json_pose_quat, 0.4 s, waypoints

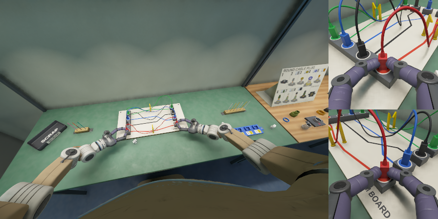R 470 -177 831, 60 73 -33, 77 -64 2, 6, tips 0 -10 146, 0 13 146. L 473 179 833, 61 -72 -33, -76 -65 1, 6, tips 0 11 145, 0 -12 146. Base. Camera 88 -13 1487, 62 -11 -78, -17 -99 0
{"right": {"position": [0.470, -0.177, 0.831], "rotation": [0.241, -0.735, -0.353, -0.526], "gripper": 0.006, "thumb": [0.000, -0.010, 0.146], "index": [0.000, 0.013, 0.146]}, "left": {"position": [0.473, 0.179, 0.833], "rotation": [0.247, 0.743, -0.337, 0.523], "gripper": 0.006, "thumb": [0.000, 0.011, 0.145], "index": [0.000, -0.012, 0.146]}, "base": [0.000, 0.000, 0.000]}

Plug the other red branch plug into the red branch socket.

{"right": {"position": [0.468, -0.176, 0.830], "rotation": [0.242, -0.737, -0.352, -0.523], "gripper": 0.007, "thumb": [0.000, -0.012, 0.146], "index": [0.000, 0.015, 0.146]}, "left": {"position": [0.472, 0.179, 0.832], "rotation": [0.246, 0.745, -0.337, 0.520], "gripper": 0.007, "thumb": [0.000, 0.014, 0.146], "index": [0.000, -0.014, 0.146]}}
